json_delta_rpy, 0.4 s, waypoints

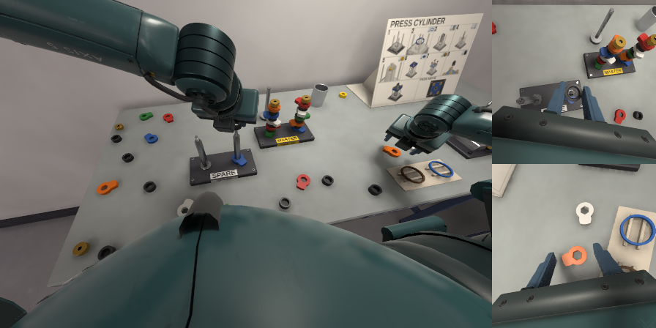R 359 -571 44, 27 -50 -82, -88 -48 0, 67. L 416 -52 174, 55 -21 -81, -35 -94 1, 29. Base. Head -11 53. Camera 102 -14 426, 58 -12 -80, -20 -98 0

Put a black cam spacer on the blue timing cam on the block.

{"right": {"position": {"x": 1.9, "y": -0.5, "z": -3.1}, "rotation": {"roll": 0.0, "pitch": 0.0, "yaw": 0.5}}, "left": {"position": {"x": 1.6, "y": 0.0, "z": -69.8}, "rotation": {"roll": 0.0, "pitch": 0.1, "yaw": -0.1}, "grip": 0.00}, "base": {"forward": -0.2, "left": -0.1, "turn_left": 0.0}, "head": {"pan": -0.1, "tilt": -0.1}}
